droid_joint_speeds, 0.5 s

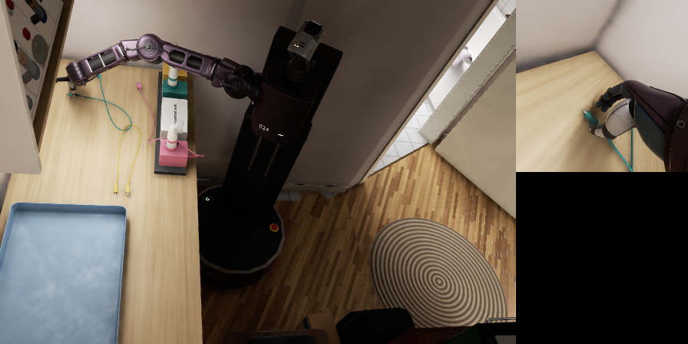R joints 19 93 -65 48 -96 64 -67, 138 -754 29, 4 -6 -100, -82 -57 0, 30, tips 12 18 105, 20 61 105, 6 60 106, -8 34 55, -18 33 50. Torso joints 669. Base. Camera 1196 29 1290, -64 -1 -77, -31 92 24

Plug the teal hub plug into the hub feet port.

[0.01, 0.11, 0.02, 0.10, 0.02, 0.06, -0.01, 0.63, 0.000, 0.000, 0.000, 0.000, 0.000, 0.000, 0.000, 0.000, 0.000, 0.000, 0.000, 0.000, 0.000, 0.000, 0.000, 0.000, 0.000, 0.000, 0.000]
